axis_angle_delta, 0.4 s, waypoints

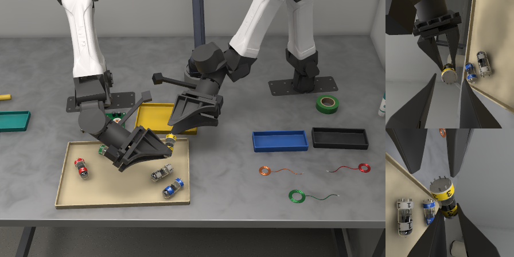R 369 -121 95, 44 77 -47, 33 34 88, 21. L 300 -100 111, 87 -44 -24, -22 10 -97, 39. Camera 1167 -111 955, -71 5 -70, 9 100 -2

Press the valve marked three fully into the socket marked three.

right position: 0.0 0.0 0.0; rotation: -0.87 -0.44 0.20 0.1; gripper: 1.1
left position: 2.6 -0.4 -0.5; rotation: 0.91 -0.36 -0.21 11.8
